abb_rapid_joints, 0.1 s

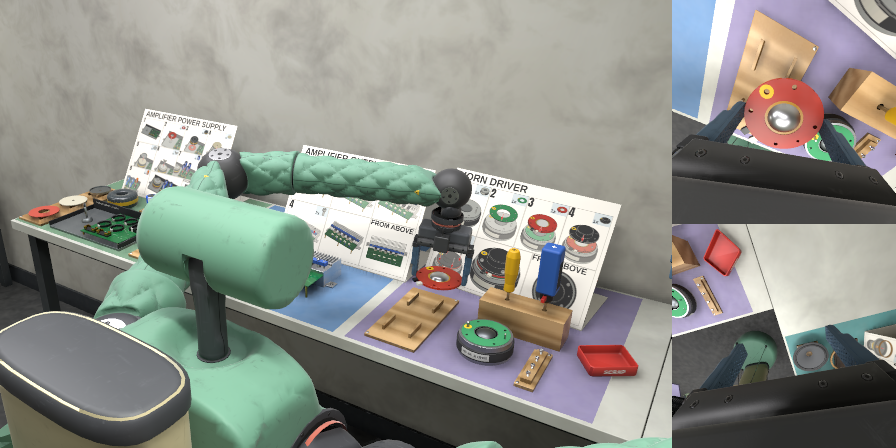R joints 155 65 -132 102 -64 103 -150, 644 -513 336, 0 0 -100, 0 -100 0, 110. L joints 107 27 -98 96 -76 91 -97, 780 19 125, -1 5 -100, 27 -96 -5, 103. Torso joints 453. Camera -435 -538 828, 75 52 -40, 57 -82 0
T_ROB_R: MoveAbsJ [154.5,65.3,-132.2,101.9,-63.7,103.3,-149.9], vmax, fine, tool0;
T_ROB_R: g_MoveTo 110.0;
T_ROB_L: MoveAbsJ [106.9,27.4,-97.8,95.9,-76.0,91.2,-97.2], vmax, fine, tool0;
T_ROB_L: g_MoveTo 102.8;
Set_torso [452.7];

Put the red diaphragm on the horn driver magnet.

T_ROB_L: MoveAbsJ [107.8,24.9,-96.9,96.3,-74.0,90.7,-85.1], vmax, fine, tool0;
T_ROB_L: g_MoveTo 95.4;
